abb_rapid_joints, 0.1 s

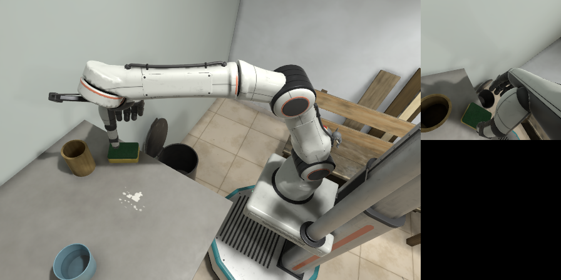R joints -35 27 67 -64 104 62, 645 274 1018, -3 11 -99, 54 -84 -11, 96, tips 21 8 177, 30 125 178, 6 125 178, -18 126 173, -39 128 154. Torso joints 396. Camera 208 624 1654, 21 -58 -78, -87 -48 12
MoveAbsJ [-34.5,27.4,66.7,-63.5,104.0,62.2], vmax, fine, tool0;
g_MoveTo 96.2;
Set_thumb [21.3,7.7,176.5];
Set_index [30.0,125.3,178.1];
Set_middle [5.8,125.1,177.9];
Set_ring [-17.7,125.9,172.7];
Set_little [-39.3,128.3,154.3];
Set_torso [395.9];

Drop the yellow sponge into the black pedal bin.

MoveAbsJ [-38.5,29.4,63.5,-70.3,109.4,60.9], vmax, fine, tool0;
g_MoveTo 96.3;
Set_thumb [21.4,8.3,176.3];
Set_index [30.0,125.5,178.1];
Set_middle [5.8,125.3,177.9];
Set_ring [-17.7,125.7,172.6];
